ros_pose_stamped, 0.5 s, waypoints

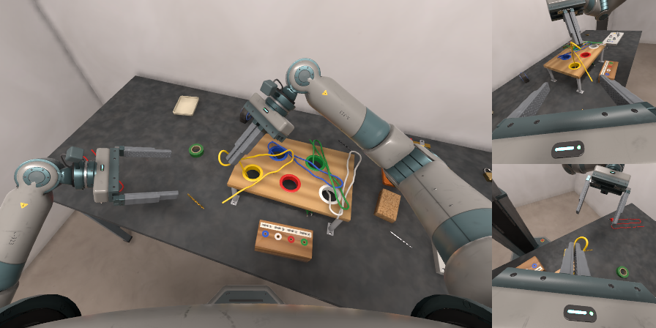R 476 35 278, -39 62 -67, 85 53 0, 3. L 451 207 246, 28 -87 -41, -95 -31 0, 128. Base. Head 0 54. Camera 128 1 744, 58 0 -82, 0 -100 0
right_pose: {position: {x: 0.4756, y: 0.0347, z: 0.2778}, orientation: {x: -0.443, y: -0.800, z: -0.194, w: 0.354}}
right_gripper: {position: 0.0034}
left_pose: {position: {x: 0.4508, y: 0.2068, z: 0.2457}, orientation: {x: 0.679, y: -0.493, z: 0.441, w: 0.319}}
left_gripper: {position: 0.1280}
base: {forward: 0.0000, left: 0.0000, turn_left: 0.000}
head: {pan: 0.000, tilt: 0.950}

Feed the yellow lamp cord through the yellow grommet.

right_pose: {position: {x: 0.4522, y: 0.0616, z: 0.2107}, orientation: {x: -0.475, y: -0.855, z: -0.101, w: 0.180}}
right_gripper: {position: 0.0005}
left_pose: {position: {x: 0.4507, y: 0.2076, z: 0.2456}, orientation: {x: 0.679, y: -0.493, z: 0.441, w: 0.319}}
base: {forward: 0.0000, left: -0.0001, turn_left: 0.000}
head: {pan: 0.000, tilt: 0.948}
